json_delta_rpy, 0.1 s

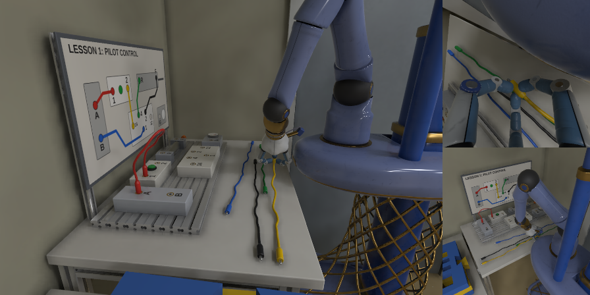R 291 8 46, -7 -55 -83, 10 83 -55, 12, tips 0 -14 131, 12 6 132, -13 6 132. Base. Camera 375 848 378, 12 -94 -32, -99 -12 -1

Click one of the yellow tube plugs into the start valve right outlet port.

{"arm": {"position": {"x": 5.6, "y": -0.3, "z": 4.5}, "grip": 0.00, "index": {"index_x": 0.0, "index_y": 0.0, "index_z": -1.0}}}
